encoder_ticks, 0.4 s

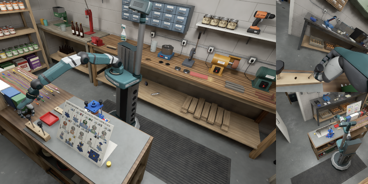R joints 1 63 49 30 17, 844 16 182, 5 18 -98, 97 -25 0, 19, tips 15 23 124, 16 71 126, 6 44 74. Torso joints 675. Base. Camera 857 1003 1008, -60 -52 -61, -70 70 9
2055,2762,2611,2384,2247,19,15,23,124,16,71,126,6,44,74,675,0,0,2048

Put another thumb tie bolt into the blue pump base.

2055,2763,2610,2384,2247,10,15,28,124,16,63,126,6,44,74,675,0,0,2048
